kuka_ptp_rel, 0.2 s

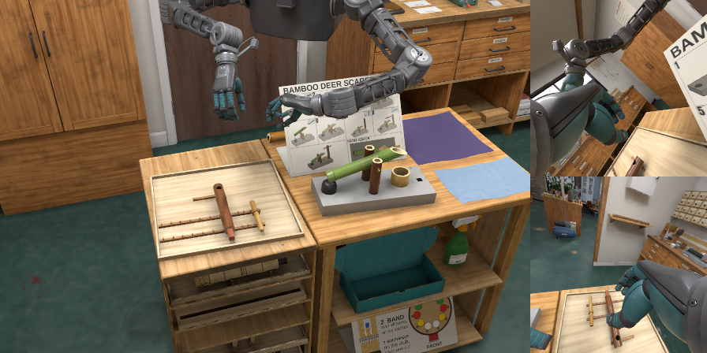R joints 94 15 -90 75 63 -57 71, 679 64 1037, 6 31 -95, 100 5 8, 48, tips 15 15 124, 21 78 126, 4 78 125, -13 79 121. L joints 53 50 -56 87 136 -56 -88, 569 138 963, 20 -59 -79, 6 81 -59, 20, tips 15 -29 125, 23 -65 126, 6 -64 126, -10 -40 66. Torso joints 386. Base. Camera 1904 650 1786, -75 -31 -58, -37 93 -2

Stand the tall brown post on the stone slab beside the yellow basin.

R: PTP_REL {A1 -0.02, A2 0.03, A3 -0.02, A4 0.12, A5 -0.04, A6 -0.03, A7 0.11}
R: GRIP(47.6)
L: PTP_REL {A1 -0.07, A2 0.10, A3 0.00, A4 0.12, A5 0.02, A6 0.03, A7 0.01}
L: GRIP(20.7)
SET_base({forward -0.4, left -1.2, turn_left -4.86})
